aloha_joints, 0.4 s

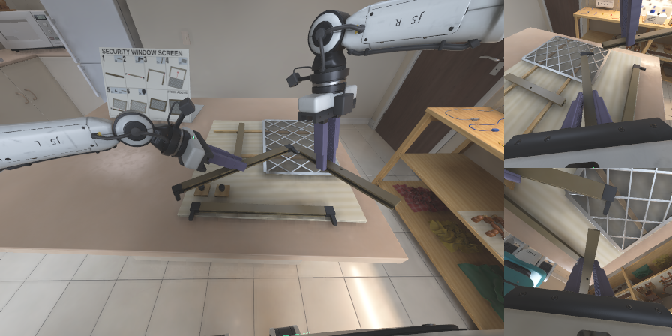R joints 125 27 -126 83 -51 97 14, 442 -218 1027, -29 -15 -95, 48 -88 -1, 23. L joints 96 43 -103 105 -70 32 -13, 506 -2 980, 23 -74 -63, -91 -39 13, 23. Torso joints 343. Base. Head -5 45. Camera 151 -7 1315, 70 -6 -71, -9 -100 0
[1.683, 0.758, -1.790, 1.840, -1.230, 0.557, -0.219, 0.18, 2.190, 0.471, -2.202, 1.454, -0.893, 1.685, 0.237, 0.18, 0.343, 0.000, 0.000, 0.000, -0.087, 0.786]

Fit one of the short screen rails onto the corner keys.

[1.684, 0.758, -1.793, 1.843, -1.234, 0.554, -0.215, 0.00, 2.130, 0.457, -2.240, 1.426, -0.893, 1.614, 0.302, 0.00, 0.344, 0.000, 0.000, 0.000, -0.084, 0.786]
